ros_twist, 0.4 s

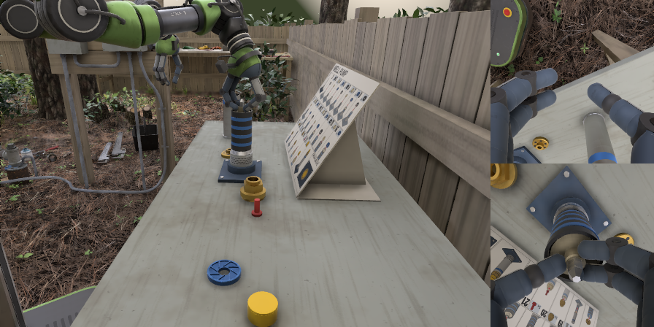R 516 -237 169, -3 3 -100, -26 96 4, 9, tips 0 -13 129, 12 13 131, -12 12 130. L 521 221 192, 0 0 -100, 94 34 0, 29, tips 0 24 145, 12 -23 147, -12 -23 146. Base. Camera 34 -935 365, 54 76 -37, 82 -57 1

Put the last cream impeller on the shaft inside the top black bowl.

right_twist: {linear: {x: -0.001, y: 0.000, z: 0.008}, angular: {x: 0.00, y: 0.00, z: 0.00}}
right_gripper: {position: 0.011}
right_thumb: {thumb_x: 0.000, thumb_y: -0.016, thumb_z: 0.004}
right_index: {index_x: 0.000, index_y: 0.019, index_z: 0.008}
right_middle: {middle_x: 0.000, middle_y: 0.013, middle_z: 0.004}
left_twist: {linear: {x: 0.000, y: 0.000, z: 0.000}, angular: {x: 0.00, y: 0.00, z: 0.00}}
left_gripper: {position: 0.029}
left_thumb: {thumb_x: 0.000, thumb_y: 0.000, thumb_z: 0.000}
left_index: {index_x: 0.000, index_y: 0.000, index_z: 0.000}
left_middle: {middle_x: 0.000, middle_y: 0.000, middle_z: 0.000}
cmd_vel: {linear: {x: 0.000, y: 0.000}, angular: {z: 0.000}}
